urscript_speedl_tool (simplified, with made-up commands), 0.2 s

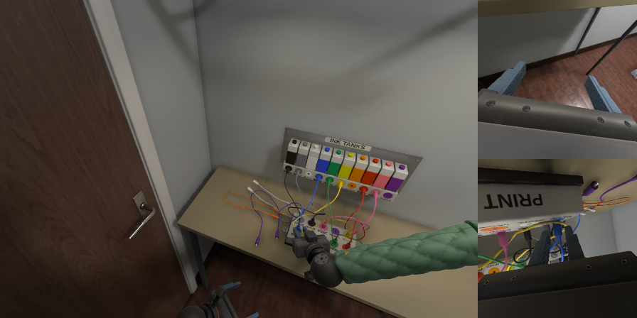R 224 744 464, -10 47 88, -99 1 -12, 26. L 20 859 274, 74 50 45, 52 0 -85, 100. Base. Camera 1672, 0 65 76, 100 0 0

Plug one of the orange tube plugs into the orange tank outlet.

right: speedl(in_tool([-0.067, 0.001, -0.083, 0.00, 0.00, 0.00]), a=5)
right: rq_move(196)
left: speedl(in_tool([0.000, 0.000, 0.000, 0.00, 0.00, 0.00]), a=5)
left: rq_move(23)
set_base([0.000, 0.000, 0.00])
